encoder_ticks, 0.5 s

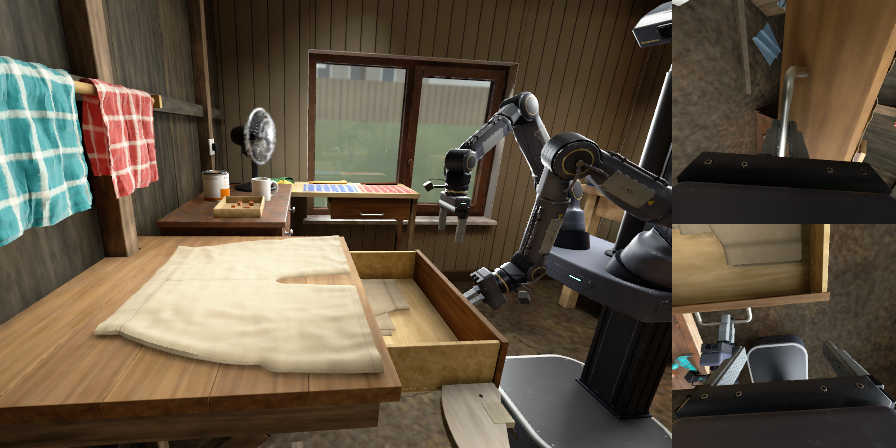R joints -22 41 -6 87 -18 59 27, 507 -89 862, 0 0 -100, 0 -100 0, 110. L joints -20 70 -7 115 25 -59 76, 527 65 689, 82 -2 -57, 57 0 82, 12. Torso joints 426. Base. Camera 976 817 1156, -11 -95 -28, -99 10 4
1799,2511,1981,3041,1844,2724,2360,110,1818,2847,1974,3359,2332,1377,2914,12,426,0,0,2048

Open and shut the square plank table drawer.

1799,2511,1981,3042,1843,2723,2361,110,1810,2844,1977,3394,2340,1346,2919,0,426,0,0,2048
